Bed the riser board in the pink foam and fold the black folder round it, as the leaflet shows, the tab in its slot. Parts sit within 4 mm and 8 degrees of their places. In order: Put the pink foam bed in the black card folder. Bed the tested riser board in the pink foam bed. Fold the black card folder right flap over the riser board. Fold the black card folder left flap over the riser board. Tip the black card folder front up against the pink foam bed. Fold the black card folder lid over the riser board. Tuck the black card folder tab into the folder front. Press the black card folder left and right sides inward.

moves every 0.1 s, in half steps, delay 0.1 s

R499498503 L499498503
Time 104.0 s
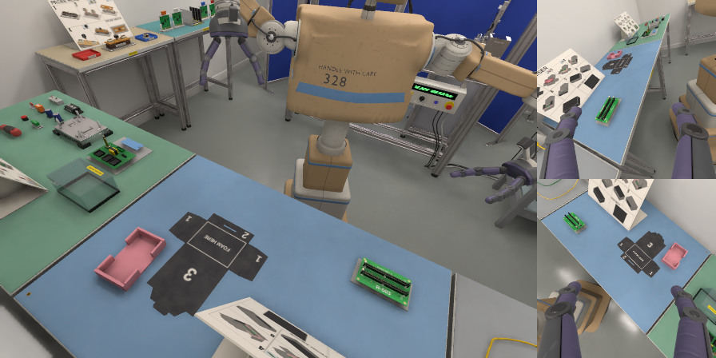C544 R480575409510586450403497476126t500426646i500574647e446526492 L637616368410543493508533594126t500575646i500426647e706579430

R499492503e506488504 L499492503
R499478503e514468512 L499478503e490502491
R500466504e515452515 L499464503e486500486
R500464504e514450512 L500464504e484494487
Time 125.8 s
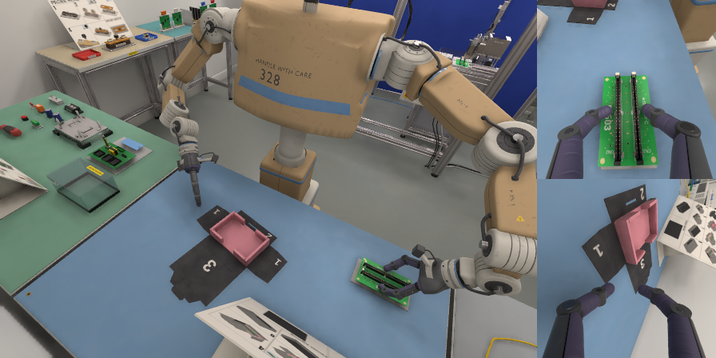C544 R454658378527557423519418446033t500475646i500524646e414616486 L587665327446578530549500587043t500530646i500471646e622578354

hold
L502500504
L502496504t500495500i500505500
hold
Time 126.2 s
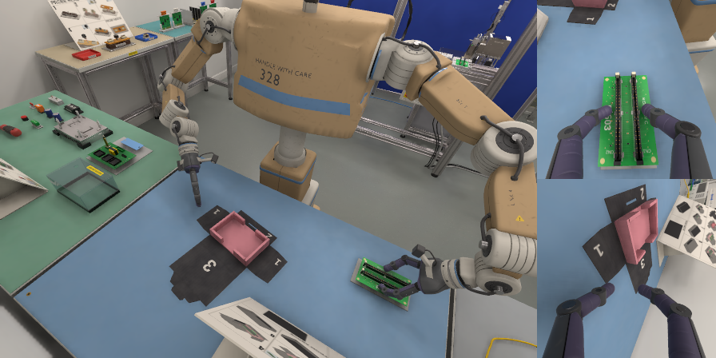C544 R454658378527557423519418446033t500475646i500524646e414616486 L587665327446579530549500587043t500530646i500471647e622578354

L500496504
Lt500496500i500505500
Lt500496500i500505500
L499496503t500496500i500505500
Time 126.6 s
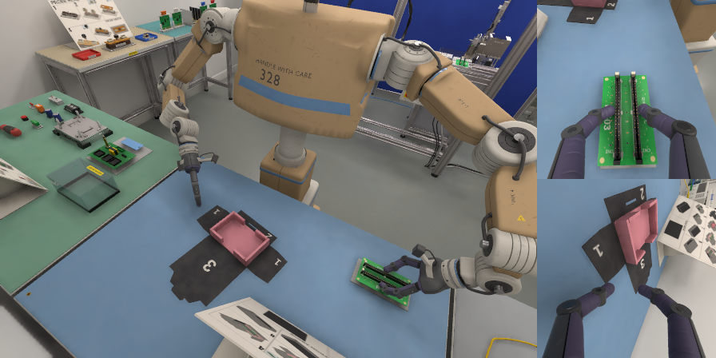C544 R454658378527557423519418446033t500475646i500524646e414616486 L587665328446579530549500587032t500524646i500476647e623578355

Lt500498500i500504499
Lt500493497i500512496
Lt500488495i500518493
L499494503t500492497i500511496
L499488503t500495499i500507498
L500480504
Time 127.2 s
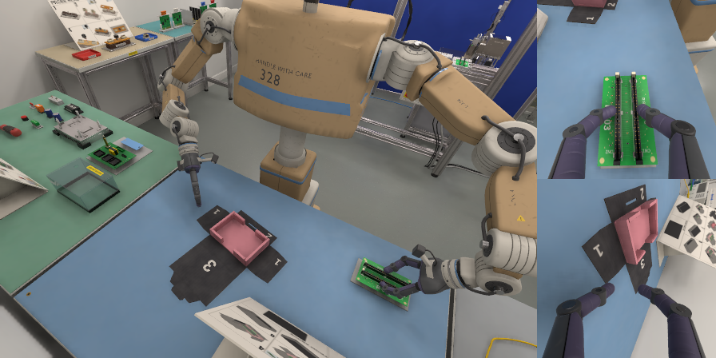C544 R454658378527557423519418446033t500475646i500524646e414616486 L587665327446579530549500587029t500523645i500478646e622577354

L498466505
L493456505
L476458510500502500500
L455468517500504500500
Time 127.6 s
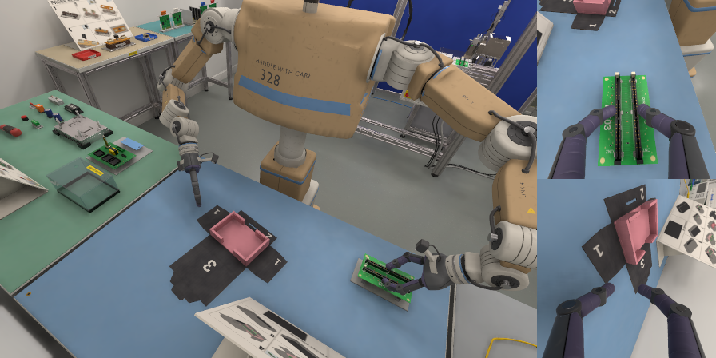C544 R454658378527557423519418446033t500475646i500524646e414616486 L586659327446579530548500588030t500524646i500477646e626574355

L433480521500504500500
L425492523500504500500
L419496525500504500500
L419496525501504502500
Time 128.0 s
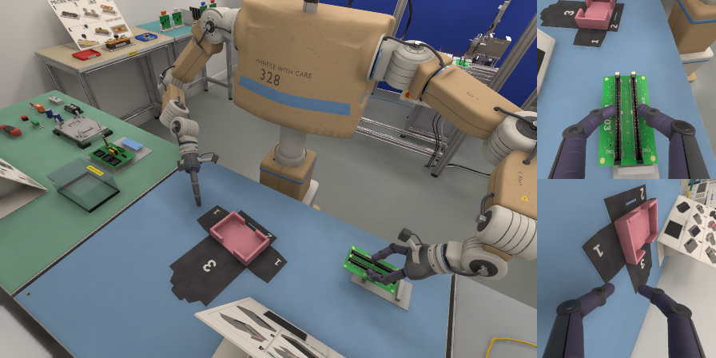C544 R454658378527557423519418446033t500475646i500524646e414616486 L574655331447579531551500586030t500524646i500477646e627573356

L419496525501506502500t500494498i500508498
L421498524t500495498i500507498e470504484
L417498524498504501500e465506484
L421496524498504501500t500494498i500509497
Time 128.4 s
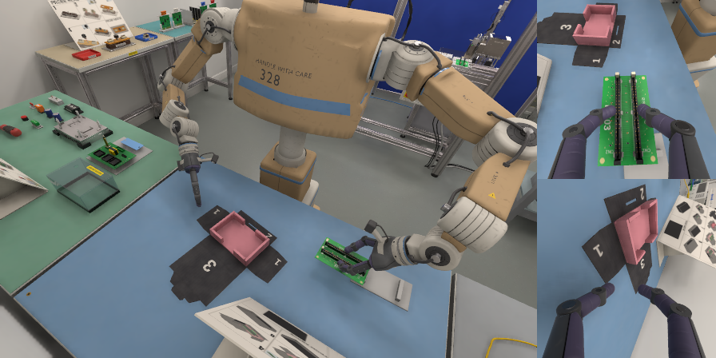C544 R454658378527557423519418446033t500475646i500524646e414616486 L557655336448579534554499584030t500523646i500477646e622576354

L421498524500504500500t500495499i500507498
L421498524500504500500
L421498524498504501500
L419498525499506503500
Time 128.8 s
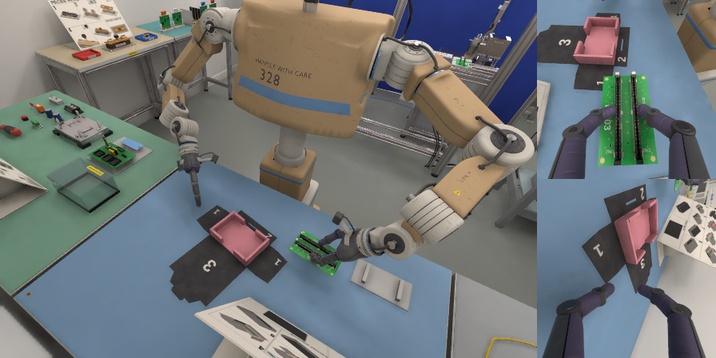C544 R454658378527557423519418446033t500475646i500524646e414616486 L540655341450579535557499582030t500524646i500478646e613578351

L421498524501506502500
L421498524500504500500
L419498525500504500500
L421498524498504501500t500494498i500508498
